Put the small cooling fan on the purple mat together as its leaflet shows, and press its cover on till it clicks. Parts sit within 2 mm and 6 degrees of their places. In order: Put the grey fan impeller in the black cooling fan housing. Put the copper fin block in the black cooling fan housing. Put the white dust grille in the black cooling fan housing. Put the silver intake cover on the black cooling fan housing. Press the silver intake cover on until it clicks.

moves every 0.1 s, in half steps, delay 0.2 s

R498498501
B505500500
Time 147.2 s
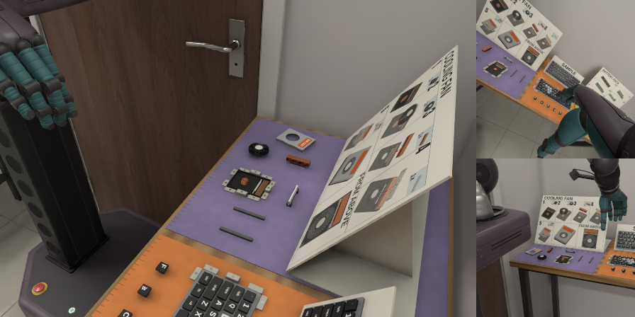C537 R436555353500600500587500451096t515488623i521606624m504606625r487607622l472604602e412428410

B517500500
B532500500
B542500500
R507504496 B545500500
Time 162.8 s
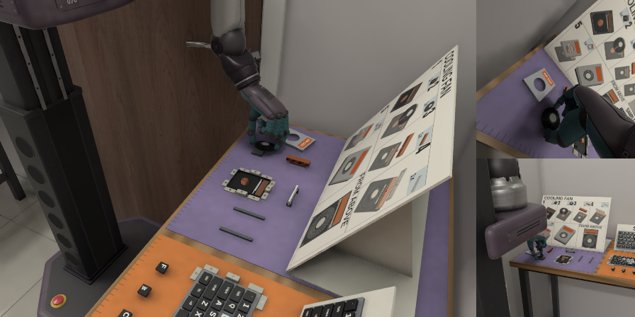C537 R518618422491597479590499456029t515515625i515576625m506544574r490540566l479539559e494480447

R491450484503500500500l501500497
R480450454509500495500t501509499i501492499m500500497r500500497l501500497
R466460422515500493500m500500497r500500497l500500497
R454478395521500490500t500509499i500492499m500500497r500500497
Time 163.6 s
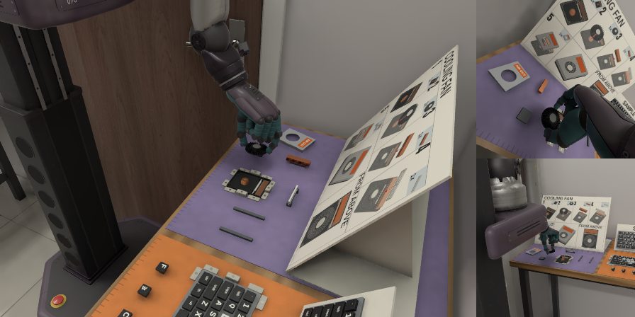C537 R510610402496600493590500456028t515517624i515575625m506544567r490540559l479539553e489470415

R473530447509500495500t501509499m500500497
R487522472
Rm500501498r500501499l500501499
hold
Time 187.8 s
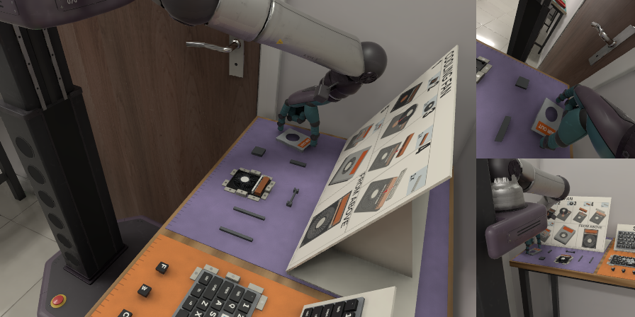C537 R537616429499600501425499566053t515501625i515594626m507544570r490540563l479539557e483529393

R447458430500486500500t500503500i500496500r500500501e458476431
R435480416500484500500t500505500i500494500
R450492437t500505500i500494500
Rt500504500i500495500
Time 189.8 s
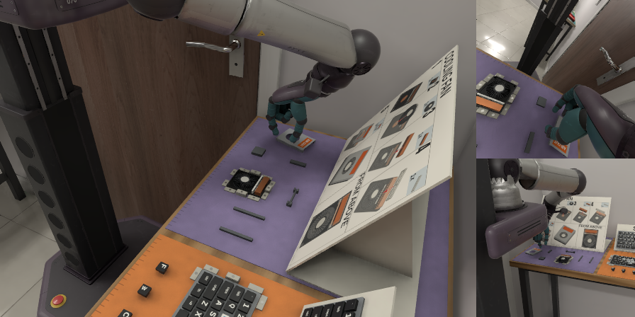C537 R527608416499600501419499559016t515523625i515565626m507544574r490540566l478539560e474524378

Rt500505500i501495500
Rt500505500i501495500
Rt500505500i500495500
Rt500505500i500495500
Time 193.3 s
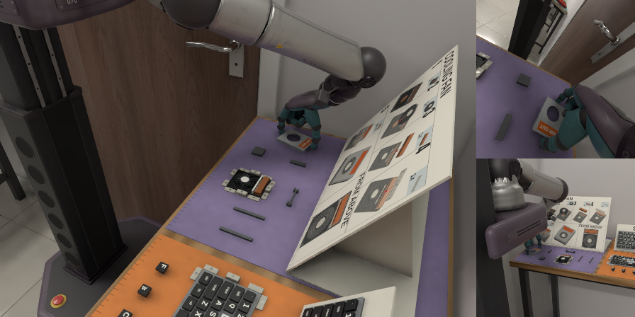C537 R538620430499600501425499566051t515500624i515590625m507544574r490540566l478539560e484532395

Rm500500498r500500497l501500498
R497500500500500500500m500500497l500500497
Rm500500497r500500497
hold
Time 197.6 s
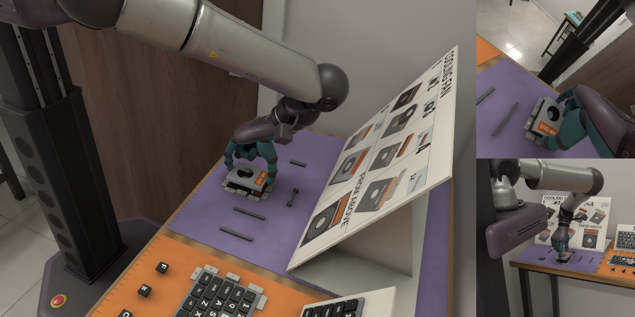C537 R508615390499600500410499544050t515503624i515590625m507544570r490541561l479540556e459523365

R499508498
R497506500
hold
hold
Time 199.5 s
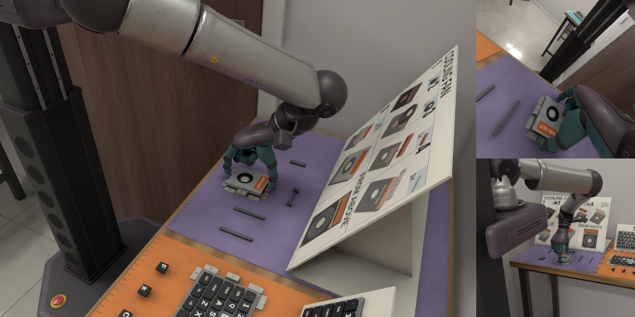C537 R508617390499600500410499544057t515498624i515596625m507544574r490540565l479539559e460524365

R499482498
hold
Rr500500501
hold
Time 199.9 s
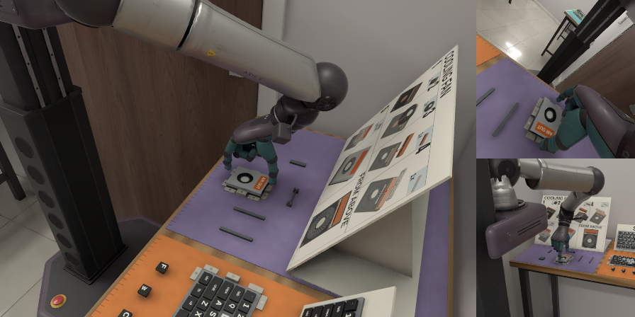C537 R508614390500600500410500544057t515498624i515595625m507544574r490540565l479539559e459522364

hold
Rt500513500i500487500
hold
Rt500512500i500488500
Rt500501500i500498500
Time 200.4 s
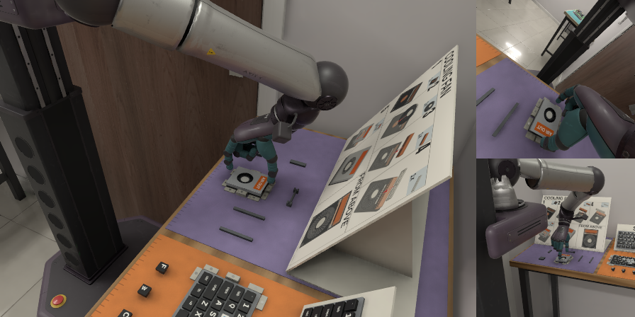C537 R508614390500600500410500545042t515508624i515585625m507544574r490540566l479539559e459522364

Rt501511499i501488499m500500499r500500498l500500499
Rt500503500i500495500m500500501r499500500l500500501
Rt500504500l500500501
Rt500507500i500493500m499500500r500501500l501500500
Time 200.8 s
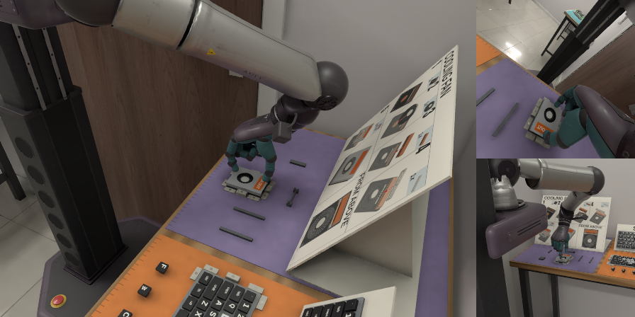C537 R508614390500600500410500545028t515516624i516575625m507544574r490540565l478539559e459522364

Rt501521496i502479495m500500497r500500497l501500497
R498504501t500500501i500502500m500499500r501500500l501500500
R498508501t499493501m500500501r500500501l500500501
R498510501
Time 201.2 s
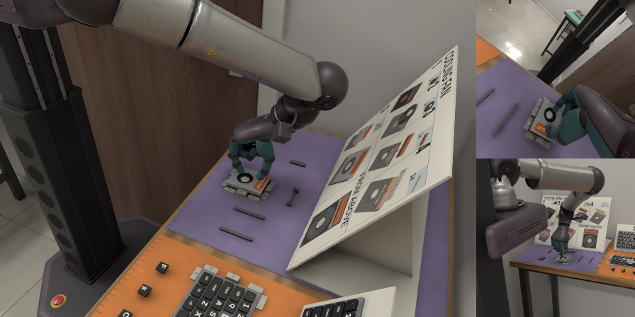C537 R508614390500600500410500545010t516528623i516563623m506543573r490540564l479539558e459522364

R497510500t500496500
R497510500e500512503
R497510500e500514503
R498510501
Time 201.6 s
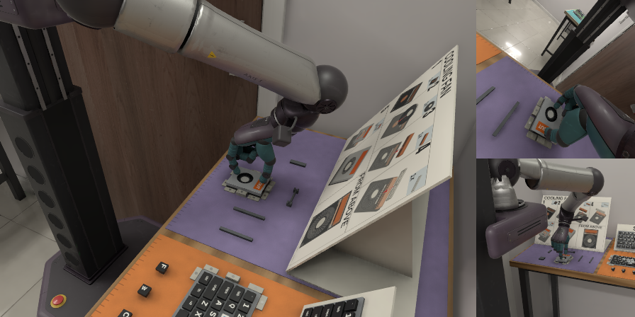C537 R508616390500600500410500545027t515518624i515576625m506544574r490540566l479539560e459523365

R498512501
R498516501
R498520501t500499500
R497522500
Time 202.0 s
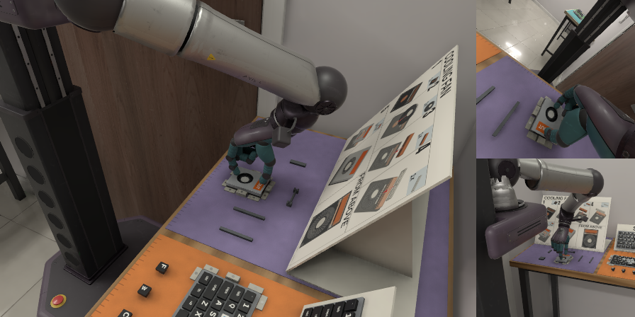C537 R508616390500600500410500545027t515518624i515576625m506544574r490540566l479539560e459524365

R497522500i499501501
hold
R498518501
R498512501
R498504501t501499501
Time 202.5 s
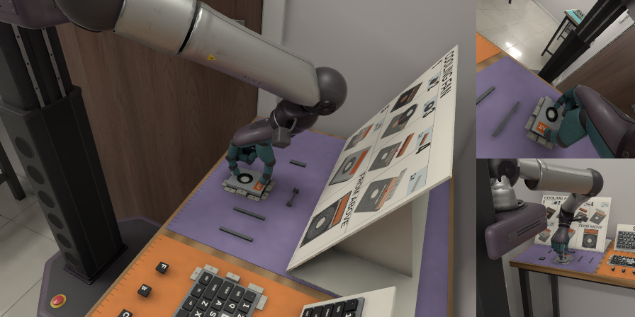C537 R508616390500600500410500544027t515517624i515576625m506544574r490540566l479539560e459524365

R498496501i500502501
R498490501t501499501
R498484501
R497484500
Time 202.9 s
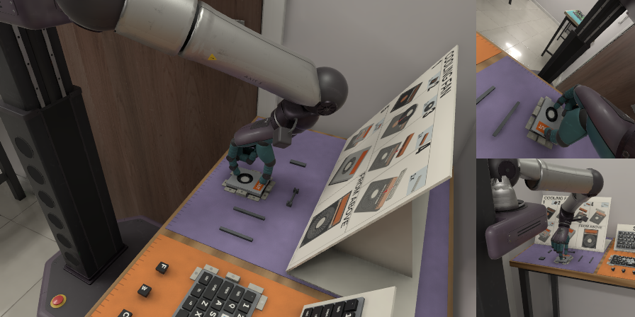C537 R508616390500600500410499544028t515517625i515576626m506544574r490540566l479539560e459523365

R497488500t500501499i500499499
hold
hold
hold
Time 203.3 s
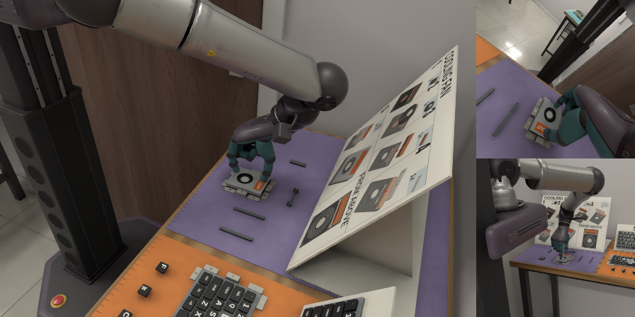C537 R508614390500600500410500544028t516517624i515577626m506544574r490540566l479539560e459522364

hold
R498478501t499493500i500507500
R494456502e491480489
R481422508e475460477
R462404517e463446468
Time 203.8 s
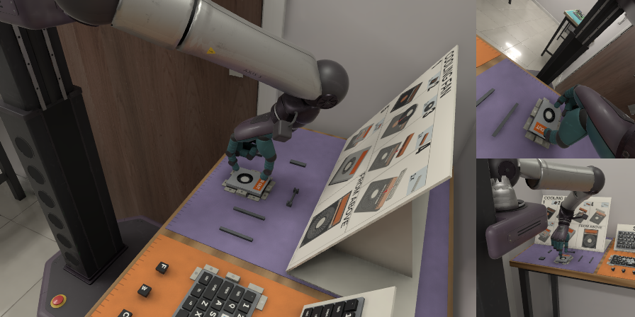C537 R508612390500600500410500545033t515514624i515580625m506544574r490540566l479539560e459521364

R439400527e448442463
R423412536e441444464
R426434536e447460471
R439456527e460476481
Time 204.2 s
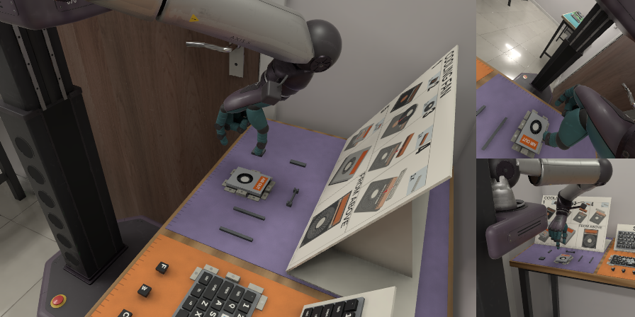C537 R500596394501600500410500544038t515511624i515583625m506544574r490540566l479539560e450511357

R463476518
hold
hold
hold
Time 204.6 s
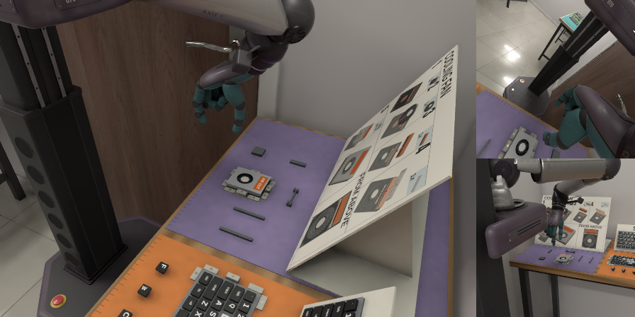C537 R492590398500600500410500544038t515511624i515583625m506544574r490540566l479539560e444507355

hold
hold
hold
hold
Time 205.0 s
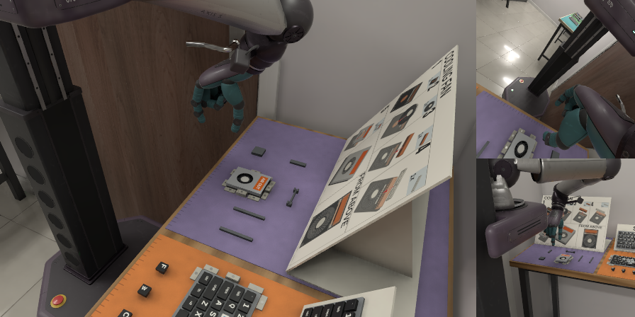C537 R492590398500600500410500545038t515511624i515583625m506544574r490540566l479539560e444507355

hold
hold
hold
hold
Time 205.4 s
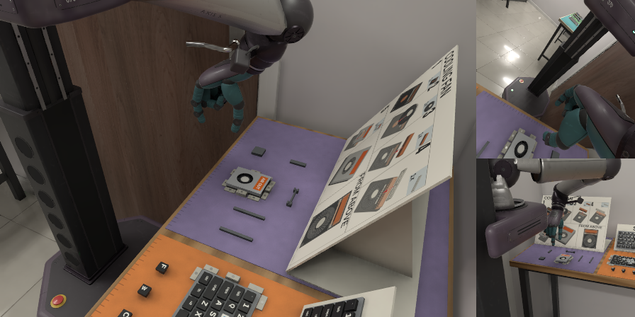C537 R492590398500600500410500545038t515511624i515583625m506544574r490540566l479539560e444507355

done
